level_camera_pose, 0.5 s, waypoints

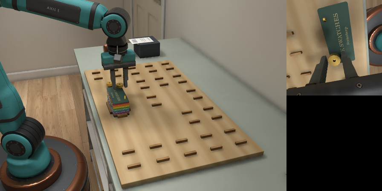R -87 477 932, 0 100 1, -95 1 -30, 31. Camera 565, 0 49 87, 100 0 0
R478619483500600501405501470031

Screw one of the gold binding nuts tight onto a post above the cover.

R478619483500600501434501425031
